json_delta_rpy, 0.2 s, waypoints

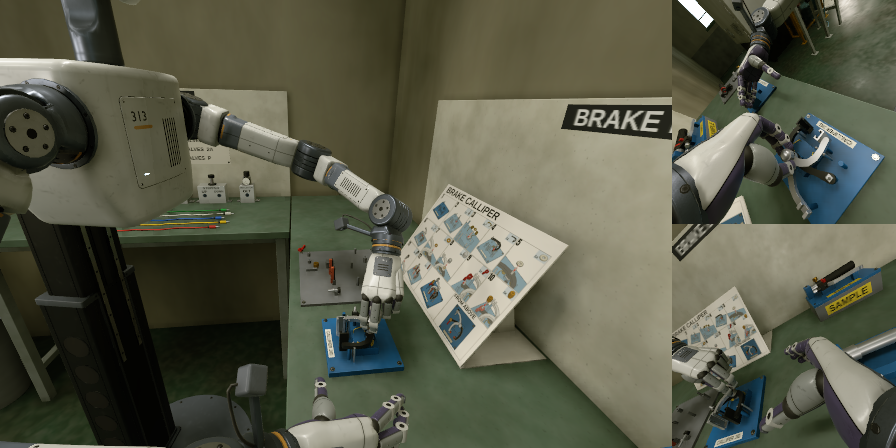R 538 -264 84, 18 91 -37, 98 -20 0, 96, tips 15 -12 123, 21 106 124, 4 106 125, -13 107 122, -28 104 102. L 564 -80 66, 0 0 -100, 15 99 0, 12, tips 15 -33 124, 24 -61 125, 6 -59 125, -10 -42 56, -22 -42 51. Base. Camera 520 -575 474, -6 93 -37, 100 8 2

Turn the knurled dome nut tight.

{"right": {"position": {"x": -0.1, "y": -0.2, "z": -0.1}, "index": {"index_x": 0.0, "index_y": -0.1, "index_z": 0.0}, "ring": {"ring_x": 0.0, "ring_y": -0.1, "ring_z": 0.0}}, "left": {"position": {"x": 1.1, "y": -0.9, "z": 0.0}, "rotation": {"roll": 0.0, "pitch": 0.0, "yaw": -22.5}, "grip": 0.00, "thumb": {"thumb_x": -1.3, "thumb_y": -9.0, "thumb_z": -2.5}, "index": {"index_x": -1.4, "index_y": 7.3, "index_z": -1.9}, "middle": {"middle_x": -0.4, "middle_y": 5.0, "middle_z": -2.0}, "ring": {"ring_x": -1.0, "ring_y": -1.9, "ring_z": -0.9}, "little": {"little_x": 0.6, "little_y": 0.8, "little_z": 0.7}}}
